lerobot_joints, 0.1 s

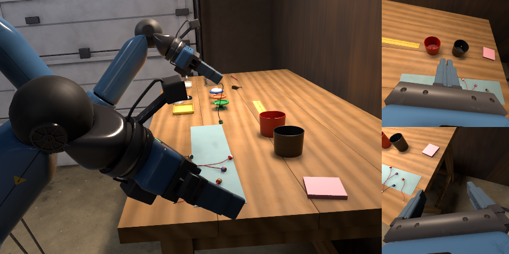R joints 16 3 133 29 -92 154, 529 -233 152, 71 30 -64, 39 -92 0, 94. L joints 12 19 118 17 -87 166, 642 271 203, 79 -13 -60, -16 -99 0, 3. Torso joints 613. Camera 477 -613 377, 9 94 -33, 99 -12 -8
{"right_j1.pos": 15.9, "right_j2.pos": 2.6, "right_j3.pos": 132.6, "right_j4.pos": 28.6, "right_j5.pos": -92.0, "right_j6.pos": 153.6, "right_grip.pos": 100, "left_j1.pos": 12.3, "left_j2.pos": 19.4, "left_j3.pos": 118.5, "left_j4.pos": 17.1, "left_j5.pos": -87.1, "left_j6.pos": 165.6, "left_grip.pos": 3, "t1.pos": 613.1}

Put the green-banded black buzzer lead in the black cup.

{"right_j1.pos": 15.9, "right_j2.pos": 2.6, "right_j3.pos": 132.5, "right_j4.pos": 28.6, "right_j5.pos": -92.1, "right_j6.pos": 153.6, "right_grip.pos": 100, "left_j1.pos": 9.1, "left_j2.pos": 24.1, "left_j3.pos": 113.3, "left_j4.pos": 16.2, "left_j5.pos": -86.3, "left_j6.pos": 166.3, "left_grip.pos": 0, "t1.pos": 613.1}
